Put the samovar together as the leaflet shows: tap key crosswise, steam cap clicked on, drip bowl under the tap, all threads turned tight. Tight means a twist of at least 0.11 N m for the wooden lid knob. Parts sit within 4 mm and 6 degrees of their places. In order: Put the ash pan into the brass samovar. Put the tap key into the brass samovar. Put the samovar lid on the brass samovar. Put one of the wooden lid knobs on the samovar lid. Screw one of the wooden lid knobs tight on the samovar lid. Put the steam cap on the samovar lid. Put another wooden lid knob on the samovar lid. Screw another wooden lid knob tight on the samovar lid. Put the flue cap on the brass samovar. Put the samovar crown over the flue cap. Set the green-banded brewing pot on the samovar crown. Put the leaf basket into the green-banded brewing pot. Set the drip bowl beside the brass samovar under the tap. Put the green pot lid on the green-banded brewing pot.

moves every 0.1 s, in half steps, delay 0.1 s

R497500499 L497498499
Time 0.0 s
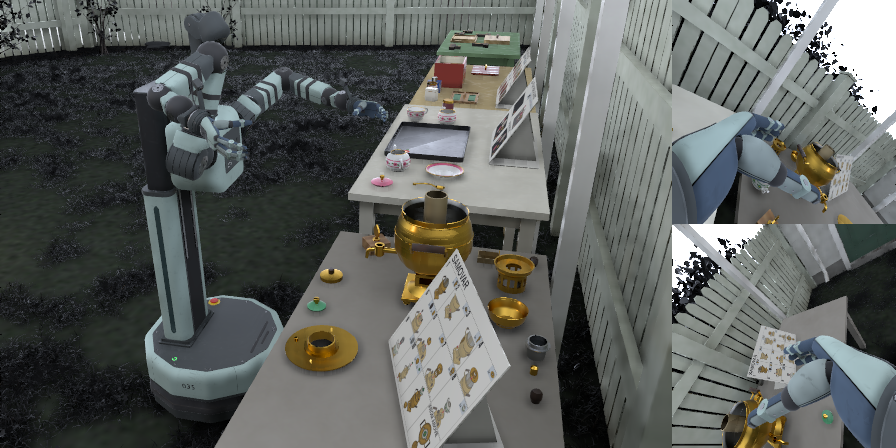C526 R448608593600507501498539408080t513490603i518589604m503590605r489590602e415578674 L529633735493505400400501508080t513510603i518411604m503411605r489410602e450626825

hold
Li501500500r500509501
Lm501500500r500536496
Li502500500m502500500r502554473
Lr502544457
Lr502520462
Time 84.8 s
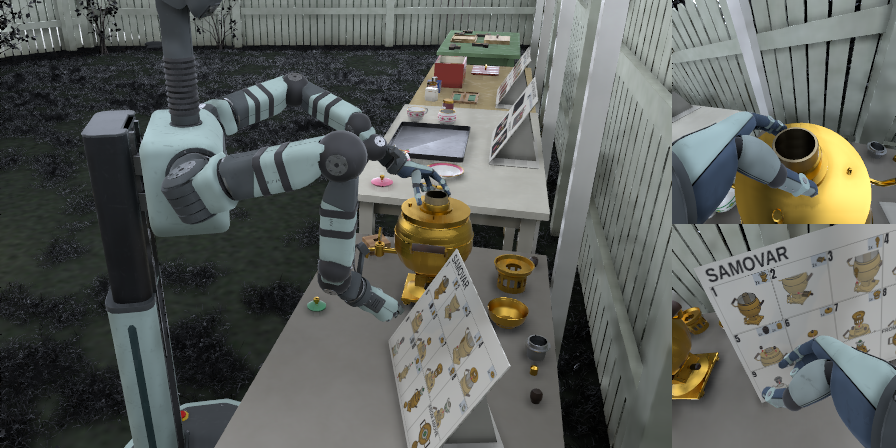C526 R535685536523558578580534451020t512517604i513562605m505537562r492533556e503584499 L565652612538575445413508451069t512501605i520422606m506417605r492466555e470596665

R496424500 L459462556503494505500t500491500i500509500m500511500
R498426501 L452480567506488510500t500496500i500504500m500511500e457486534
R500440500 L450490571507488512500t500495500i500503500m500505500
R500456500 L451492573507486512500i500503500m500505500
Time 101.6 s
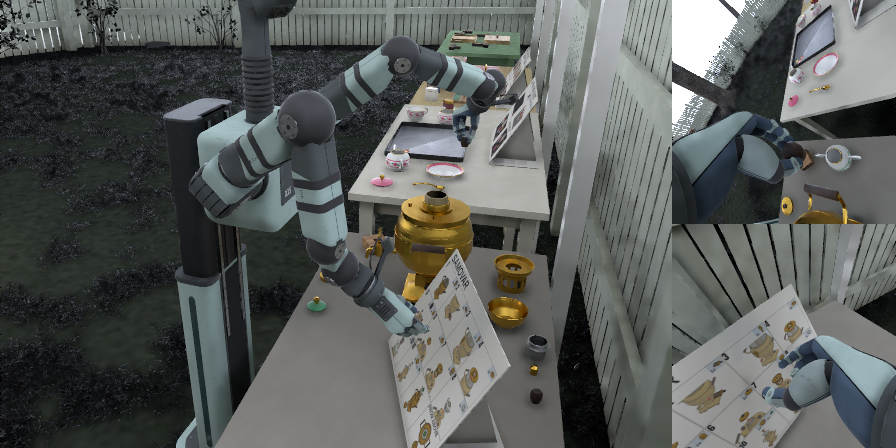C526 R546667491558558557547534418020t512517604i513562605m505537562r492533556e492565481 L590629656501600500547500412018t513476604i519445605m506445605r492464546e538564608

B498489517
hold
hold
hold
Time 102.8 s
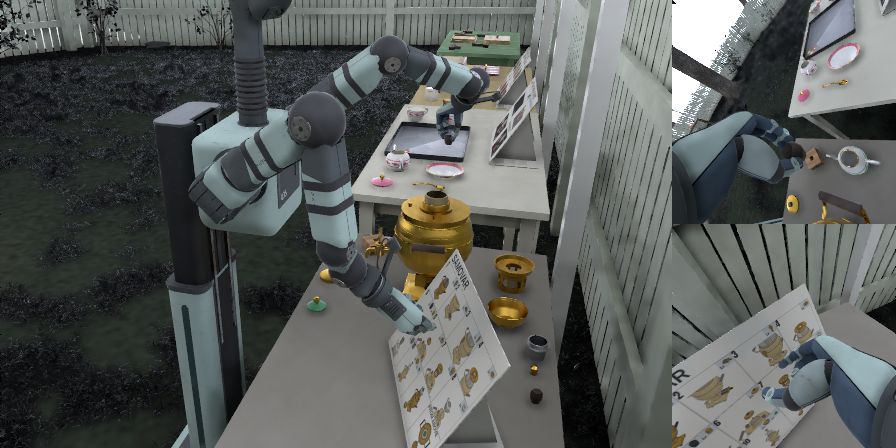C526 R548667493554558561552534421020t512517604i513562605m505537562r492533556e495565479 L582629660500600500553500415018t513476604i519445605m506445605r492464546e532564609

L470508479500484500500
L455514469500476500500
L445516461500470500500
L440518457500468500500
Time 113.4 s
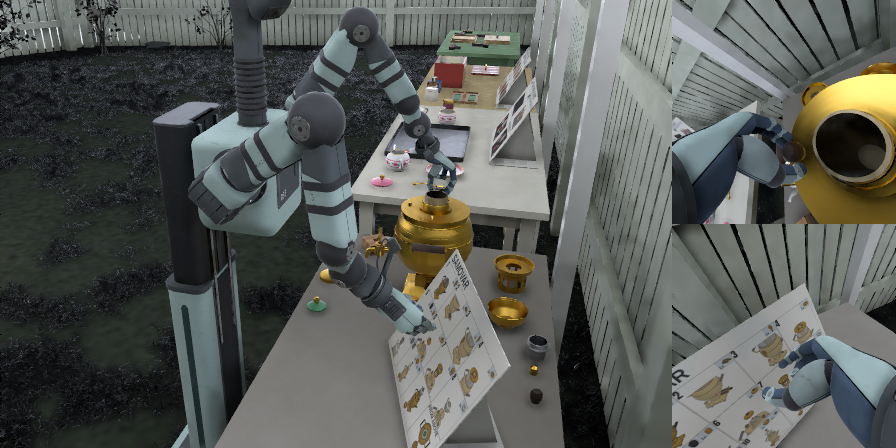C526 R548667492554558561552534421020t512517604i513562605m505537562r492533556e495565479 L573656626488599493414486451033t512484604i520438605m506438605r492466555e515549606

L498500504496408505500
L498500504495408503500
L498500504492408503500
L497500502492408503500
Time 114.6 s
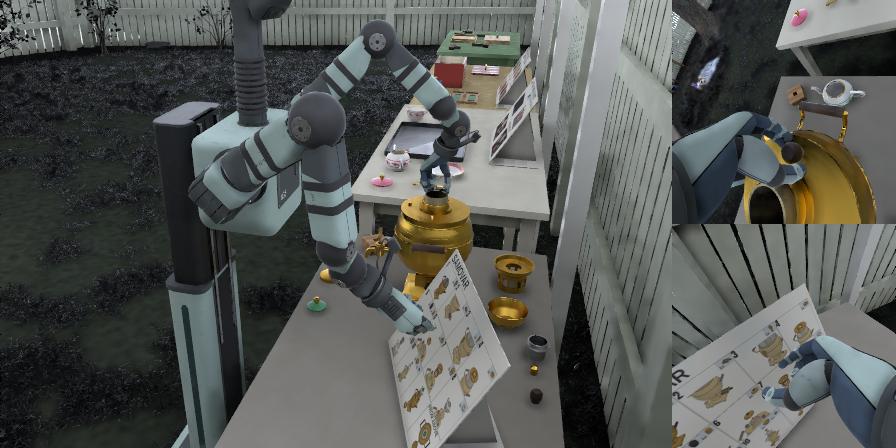C526 R548667492554558561552534421020t512517604i513562605m505537562r492533556e495565479 L572656626524595482576470442033t512484604i520438605m506438605r492466555e526556616

L496500498499422494500
L496500498500438496500
L496500498501462497500
L497498499499486498500
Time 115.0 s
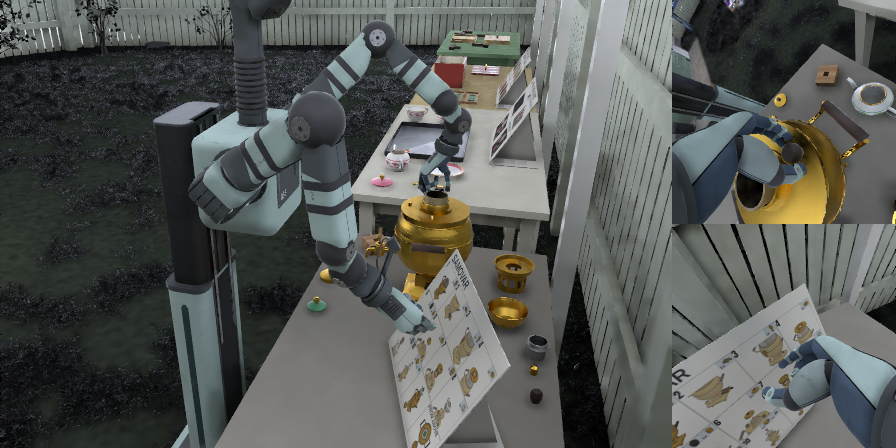C526 R548667493554558561552534421020t512517604i513562605m505537562r492533556e495565479 L572656626533594496594466489033t512484604i520438605m506438605r492466555e527558629

hold
hold
hold
Lt500496500i500504500m500503500
Lt500493500i500507500m500507500
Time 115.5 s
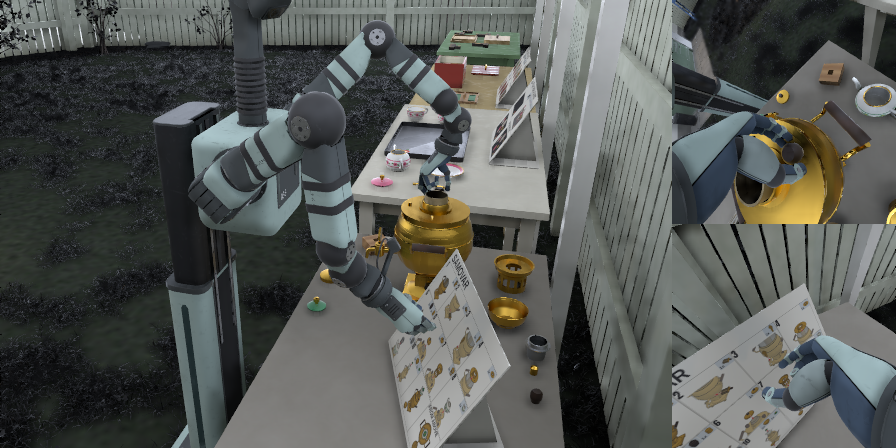C526 R548667492554558561552534421020t512517604i513562605m505537562r492533556e495565479 L572656626534594497594466492033t512484604i520438605m506438605r492466555e526558631

Li500504500
Li500504500
Lt500499500i500501500m500501500
Lt501485496i499507498m499506498r500500499
Lt503473490i498513496m499512495r500500497
Lt504467485i498516494m499515493
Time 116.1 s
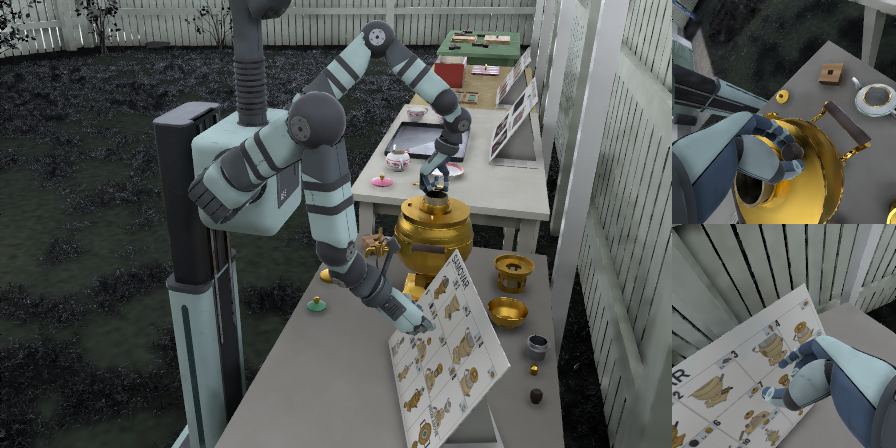C526 R548667493554558561552534421020t512517604i513562605m505537562r492533556e495565479 L572656626534594497594466491022t513478604i520444605m505444605r492466555e526558631

hold
Lt503468486i498517494m500516493r500500498
L497498499500516500500r500500498
L498498501499540498500r500500498
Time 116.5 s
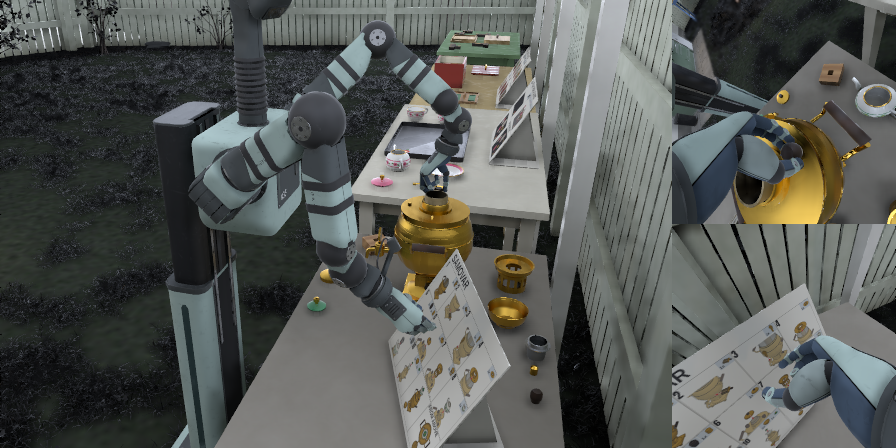C526 R548667493554558561552534421020t512517604i513562605m505537562r492533556e495565479 L572656626533594496594466490020t513477604i520445605m504444604r492466552e527558630

L499498503499568498500r500500498e494486449
L500498504501590497500
L500498504499602498500t503468485r500500498
L502498503499604498500
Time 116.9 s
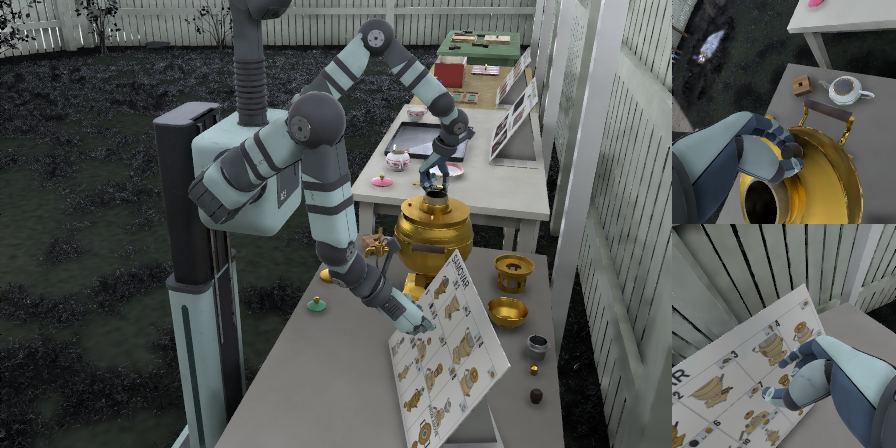C526 R548667492554558561552534421020t512517604i513562605m505537562r492533556e495565479 L572656626527594479574466442020t513477604i520445605m505444605r492466550e525556621

L502498503499604498500
L502498503500606500500r500499499
L501498502500606500500
L503498501497604499500
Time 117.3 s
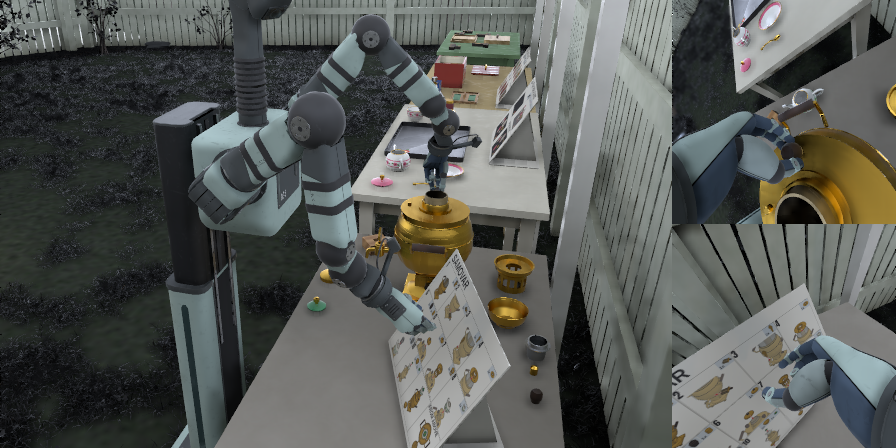C526 R548667492554558561552534421020t512517604i513562605m505537562r492533556e495565479 L573656626504594467512466407019t513477604i520445605m505444605r492465548e522553611

L503498501497604499500
L502498499498604501500t503469486i498516495r499499499
L502498499498604501500
L501498497498606501500
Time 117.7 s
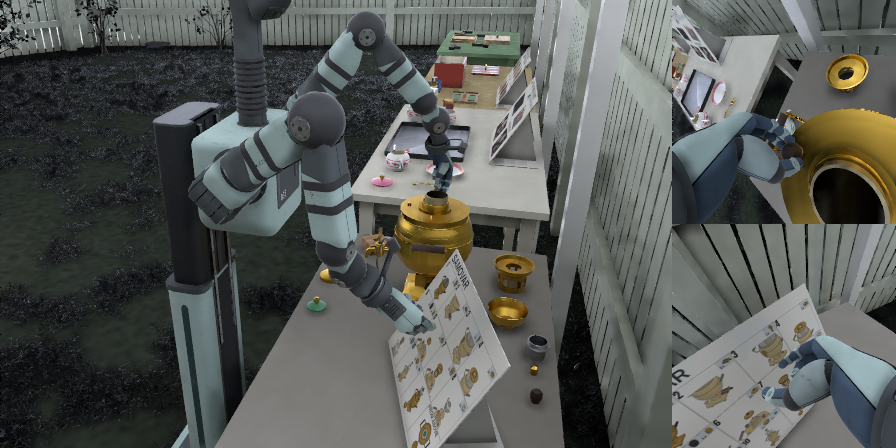C526 R548667492554558561552534421020t512517604i513562605m505537562r492533556e495565479 L573656626476594475436466431019t513477604i521445605m505444605r491464547e518550611

L501500497498606501500t502471488i497514495m500515494
L498500497498604501500t502472488
L498500497498604501500t502473489i497513495m500514494e509506525
L497500495498606501500t502474490i497513496
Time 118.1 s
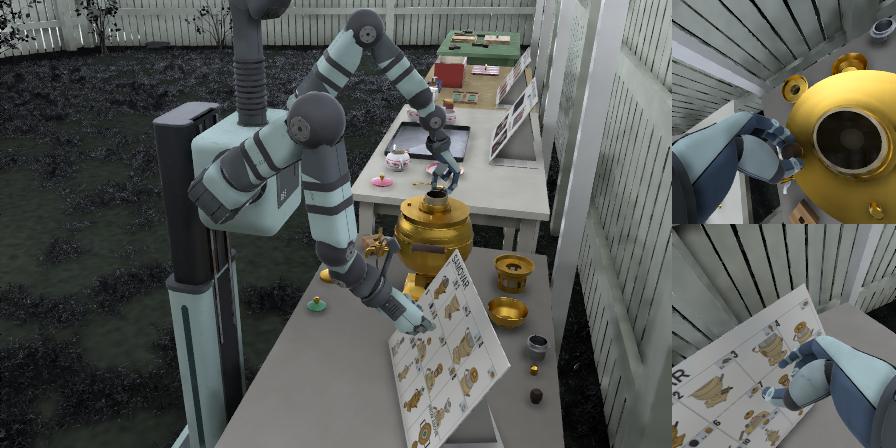C526 R548667492554558561552534421020t512517604i513562605m505537562r492533556e495565479 L573656626466594496407466487020t513477604i521445605m505444605r491464547e518550615

L497500495498606501500m500513495
L495500496498604501500i497512496
L496500498498590501500t502474490
L494500499500572500500t502475490
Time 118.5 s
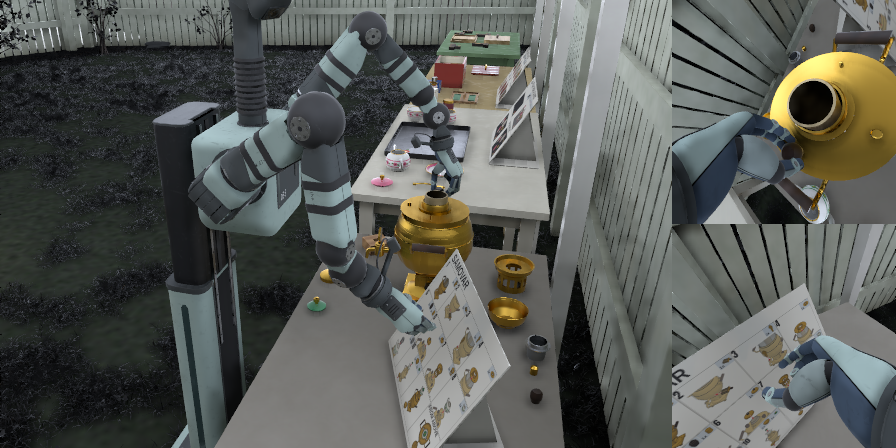C526 R548667493554558561552534421020t512517604i513562605m505537562r492533556e495565479 L573656625473594520424466556020t513477604i521445605m505444605r491464547e521552620

L496500500500544500500
L497500499501518502500t502473490i498513496
Lt502472489i498513495m499514494
hold
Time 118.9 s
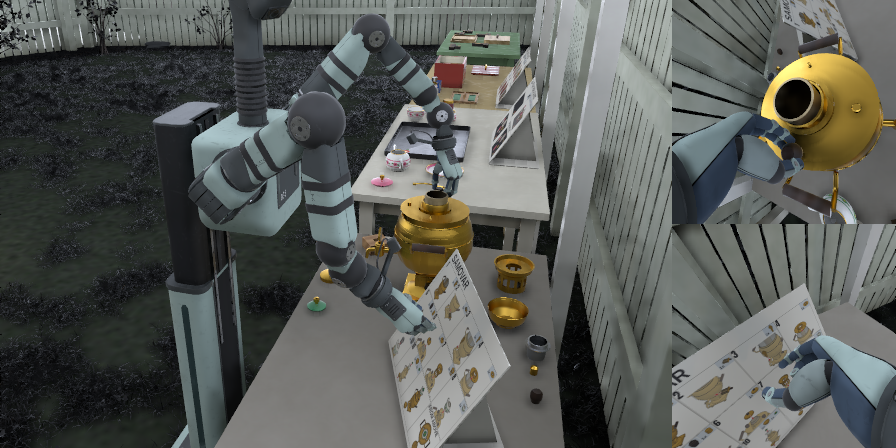C526 R548667492554558561552534421020t512517604i513562605m505537562r492533556e495565479 L573656625479594527443466575020t512477604i520446605m505444605r491464547e522553621

Lt502475490i498512496m500512495
Lt501488497i499505499m500506498
Lt501500500i500499500m501500500
Li500499500m500499500
L497498502t500500499i500499500m500499500
Lt500500499i500499500m500499500
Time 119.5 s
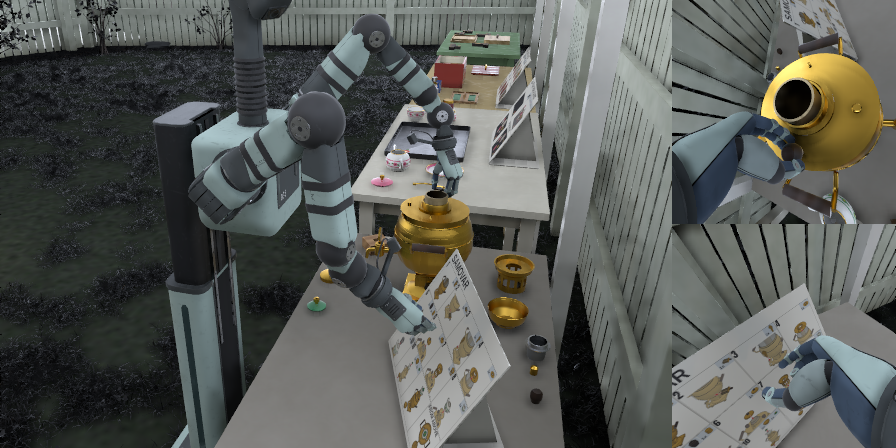C526 R548667492554558561552534421020t512517604i513562605m505537562r492533556e495565479 L573656625479594527443466574024t513480604i521444605m505443605r491464547e522553621

Lt500501500i500498500m500498500
Lt500506500i499494500m500494500r500501501
L498500501t500505500i499493500m500493500r500501504
Lt500503500i499496500m500496500
Li500499500m500501500r501501505
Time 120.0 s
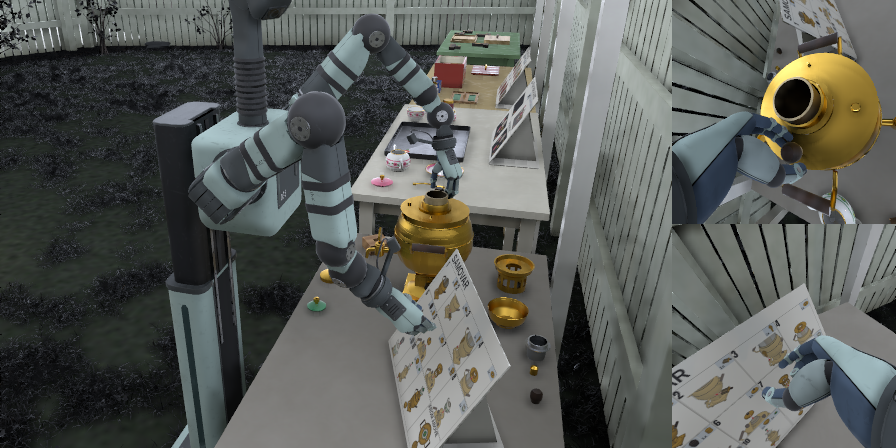C526 R548667493554558561552534421020t512517604i513562605m505537562r492533556e495565479 L573656626479594527443465574035t513484604i520437605m505436605r491465549e522553621

L498498501499482498500i500501500r501501505
L498498501500458500500t500499500
L499498503500432500500
L500500504502410499500r500500501
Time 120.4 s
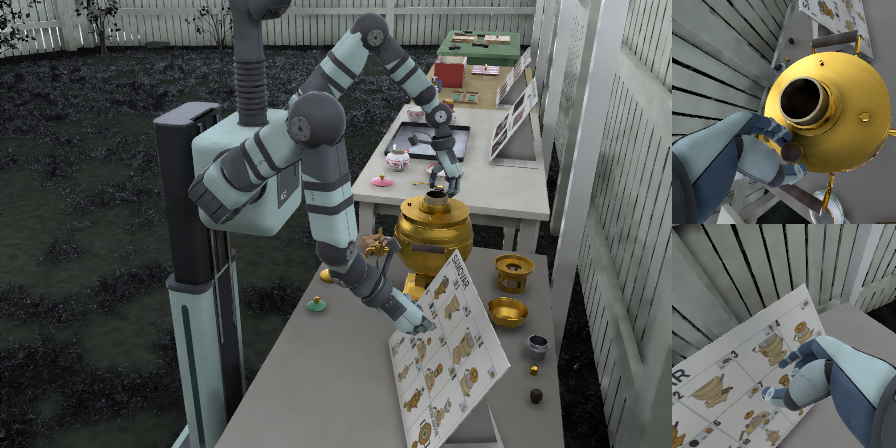C526 R548667493554558561552534421020t512517604i513562605m505537562r492533556e495565479 L573656626473594522428465560033t513484604i520438605m505438605r492466555e522553621

L500498504502400499500
L500498504502398499500
L498498504500396500500
L496498505500394500500
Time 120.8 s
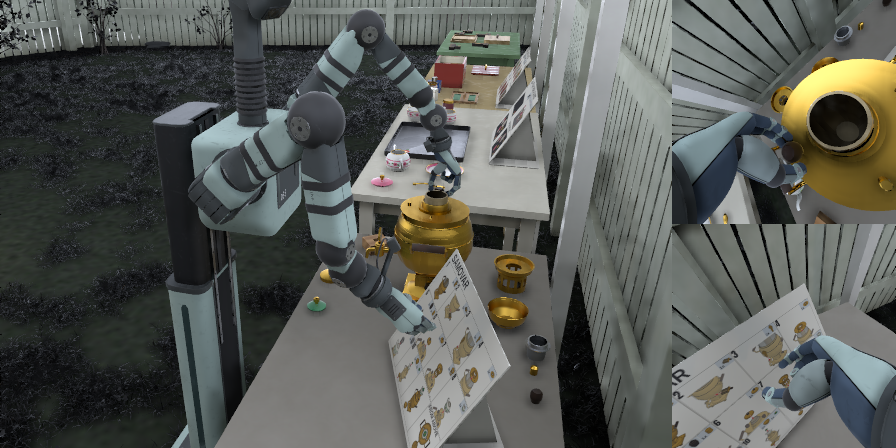C526 R548667492554558561552534421020t512517604i513562605m505537562r492533556e495565479 L573656626465594499406465496033t513484604i520438605m505438605r492466555e519550617

L496498505502394499500
L496500505502396499500
L493500504502396499500
L493500504502396499500
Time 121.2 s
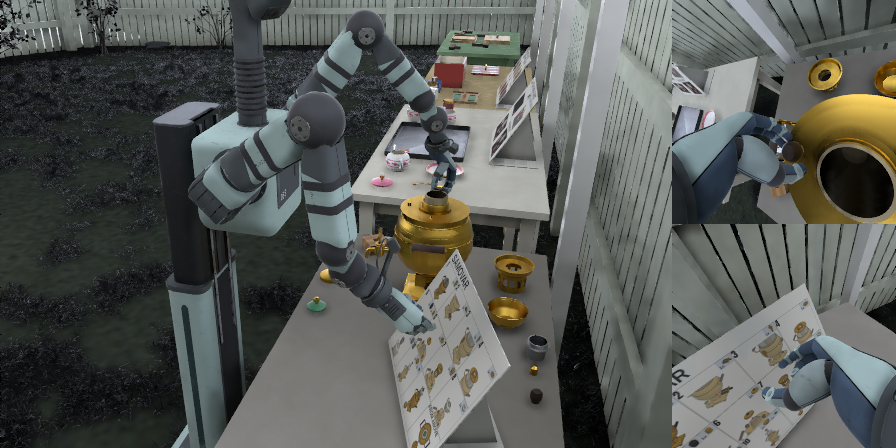C526 R548667492554558561552534421020t512517604i513562605m505537562r492533556e495565479 L573656626477594475437465431033t513484604i520438605m505438605r492466555e518550612

L495498503502394499500
L494498501499396498500
L493500500499396498500
L493500500500396500500
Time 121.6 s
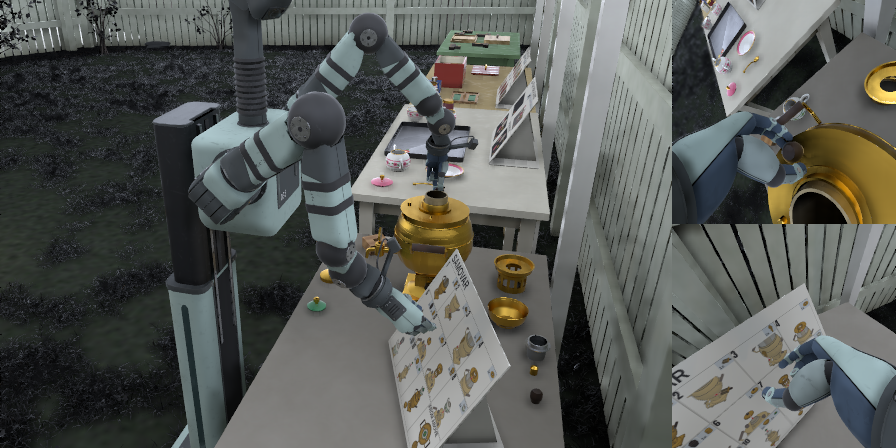C526 R548667492554558561552534421020t512517604i513562605m505537562r492533556e495565479 L572656626505594466513465407033t513484604i520438605m505438605r492466555e521552612

L493500500502396499500
L493500497502396499500
L495500496500396500500
L496500498500396500500
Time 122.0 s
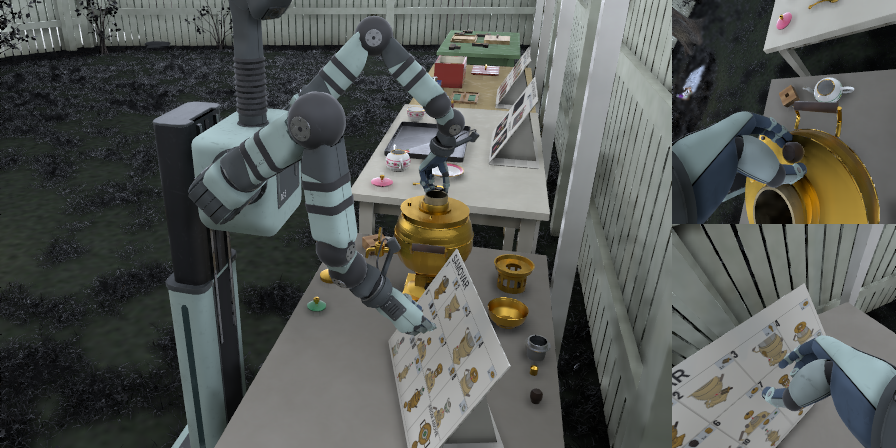C526 R548667492554558561552534421020t512517604i513562605m505537562r492533556e495565479 L572656626526594477569466436033t513484604i520438605m505438605r492466555e524554618

L496498498500408500500
L496498498500428500500
L496500498500458500500e506510517
L497500499500484500500
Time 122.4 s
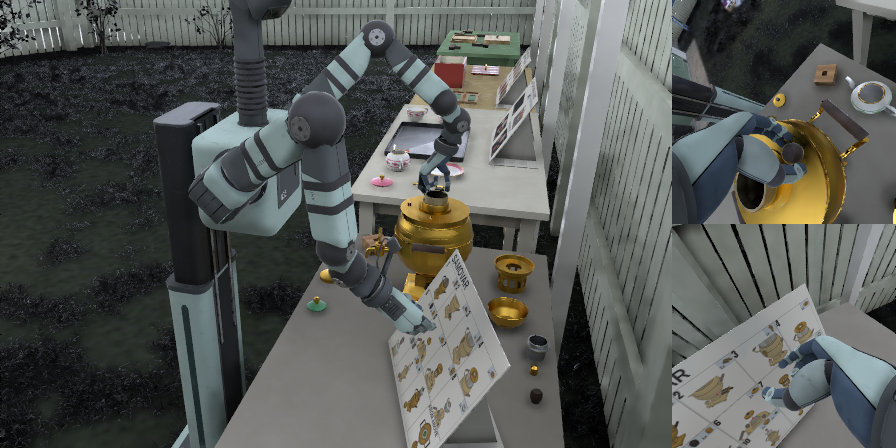C526 R548667493554558561552534421020t512517604i513562605m505537562r492533556e495565479 L572656626534594496593466490033t513484604i520438605m505438605r492466555e526558630

hold
hold
L499498498
Lt500497500i500504500m500504500
L500498500t500493500i500507500
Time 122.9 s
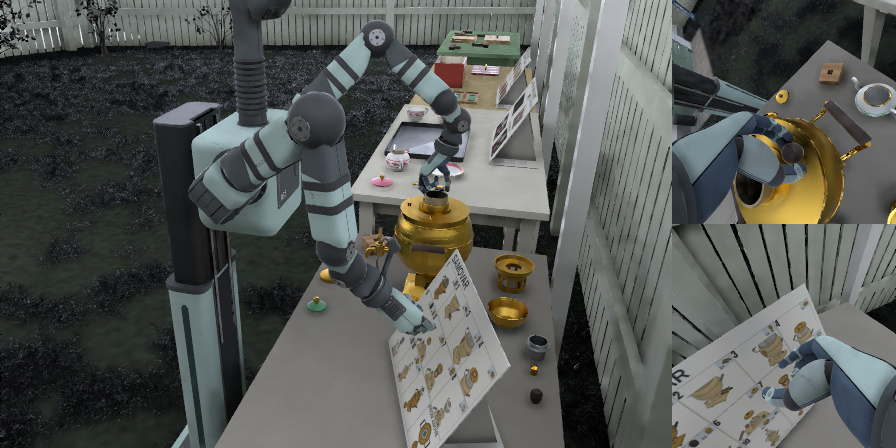C526 R548667492554558561552534421020t512517604i513562605m505537562r492533556e495565479 L572656626534594496594466491033t513484604i520438605m505438605r492466555e526558629

L500498500500504500500t500491500i500504500m500505500
L498498501500524500500t500497500i500504500m500505500
L497498502500548500500t500502500i500499500m500505500
L498498504500576500500t500494498i499504499m500502499
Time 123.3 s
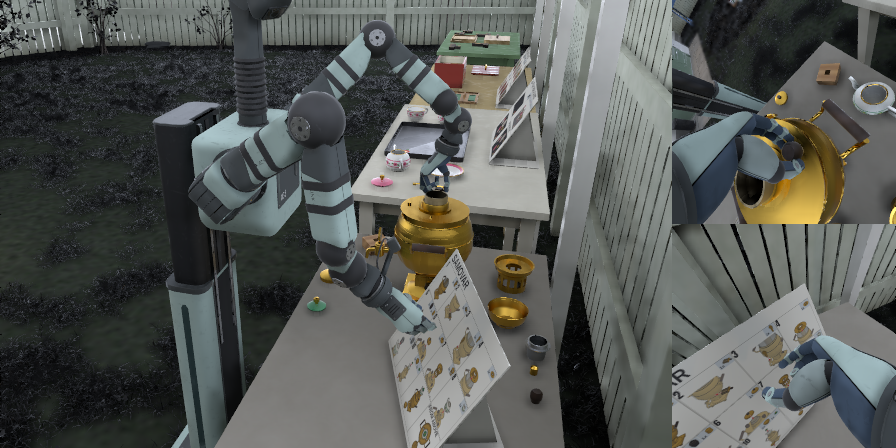C526 R548667493554558561552534421020t512517604i513562605m505537562r492533556e495565479 L572656626534594494593466484024t513479605i520442605m505443605r492466555e526558628

L500498504500596500500t501479494i499510498m500507497r500500498
L500498504500602500500t502474491i498512496m500508496
L502500503499604498500r500500497
L502500503499606498500t502474491i498514496m499511496
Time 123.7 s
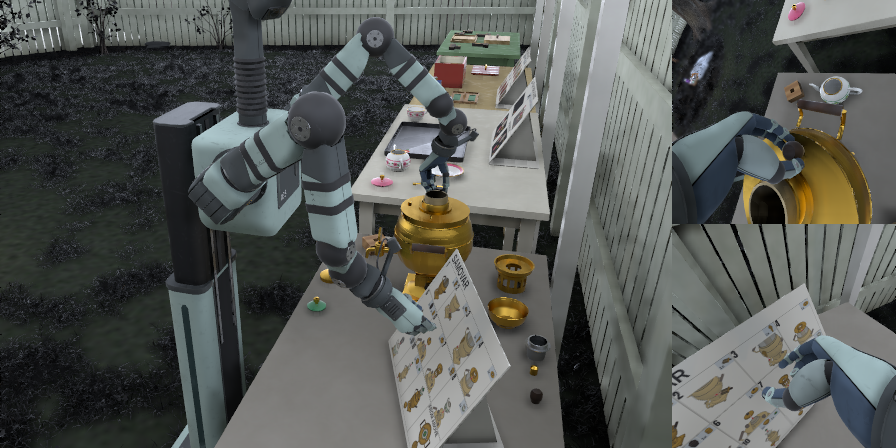C526 R548667492554558561552534421020t512517604i513562605m505537562r492533556e495565479 L572656626523594475564466431021t513477604i520443605m505445605r492466554e524554617

L501498502500606500500t502474490r500500498
L501500502498606501500t502472489i498515496r500500498
L503500501498606501500t502471487i498516494m500513494r500500498
L502500499498606501500t502469486i498517494m500514494r500500498
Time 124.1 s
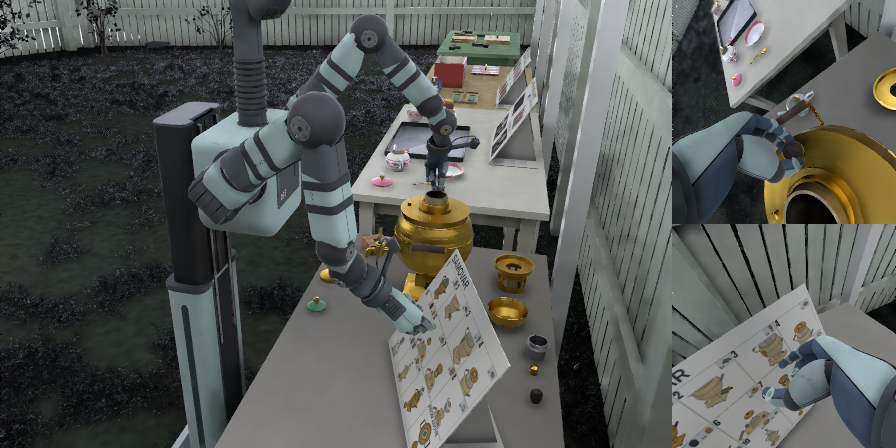C526 R548667492554558561552534421020t512517604i513562605m505537562r492533556e495565479 L572656626499594466496466406020t514477604i520443605m504445605r492466551e520552610

L501500497498604501500t502468485i498518494r500500498
L501500497498604501500r500499498e498496508
L501500497498606501500
L498500497498606501500
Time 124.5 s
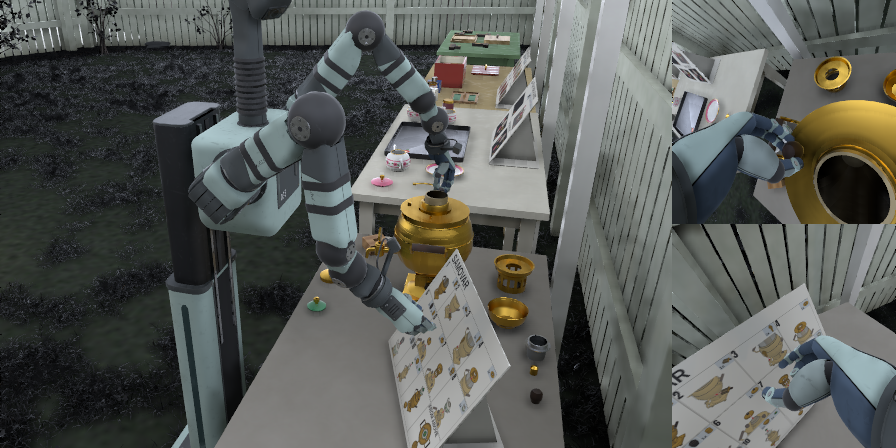C526 R548667492554558561552534421020t512517604i513562605m505537562r492533556e495565479 L573656626475594477431466436019t513476604i520444605m504445605r492466549e518550610

L497502495498604501500t503470487i497517495r500499499
L495502496498604501500t503471488i498516495m501514494
L494502494498606501500
L492502495499606503500t503473489i498516495m500513495
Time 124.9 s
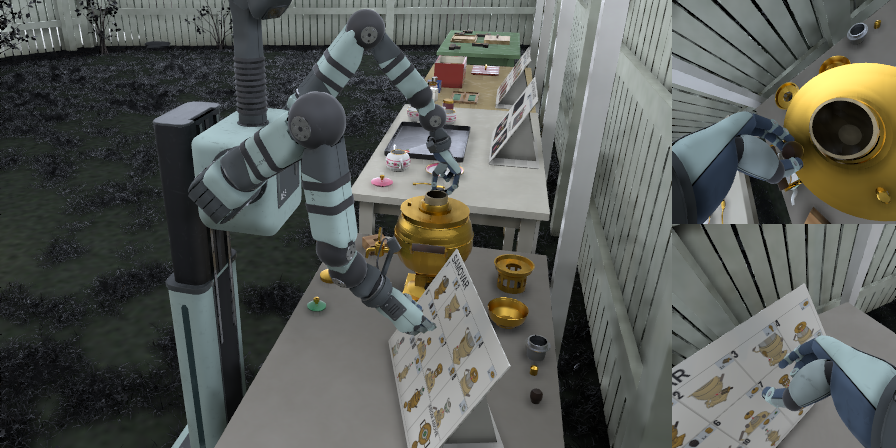C526 R548667493554558561552534421020t512517604i513562605m505537562r492533556e495565479 L573656626466594502406466504020t512476604i520443605m504444605r492464547e519550616

L491502494499602503500t503474489i497514495
L491502496499586503500t503475490m499512495
L492502498499564503500t503476491i498513496m500511495
L493502500499536503500t504475490
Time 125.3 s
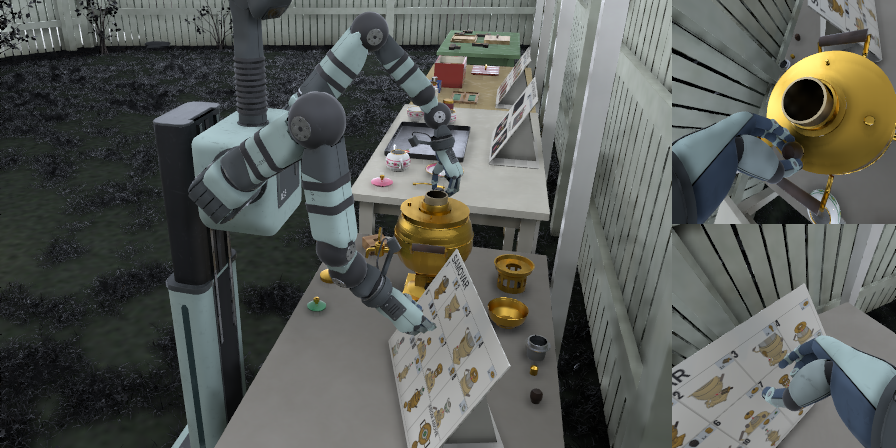C526 R548667493554558561552534421020t512517604i513562605m505537562r492533556e495565479 L573656625476594524432466565020t511476604i520444605m504444605r492464547e522552621

Lt504473489i498514495m500512495
L496500500501502502500
Lt505472488
Lt503478492i498511497m500510496
